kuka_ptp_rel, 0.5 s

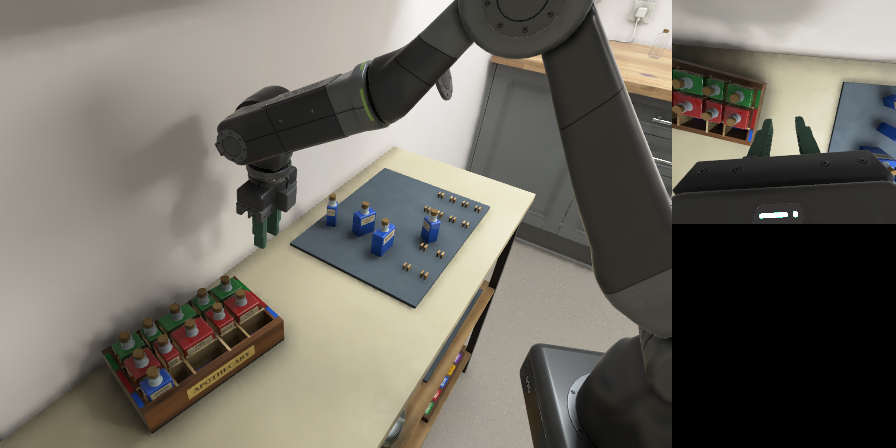R joints 14 47 69 0 58 3, 631 -205 147, 9 -2 -100, -28 -96 0, 30. Torso joints 470. Base. Camera 432 375 638, 10 -79 -61, -99 -16 4

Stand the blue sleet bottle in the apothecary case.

PTP_REL {A1 12.40, A2 1.23, A3 -2.91, A4 3.02, A5 0.59, A6 -23.39}
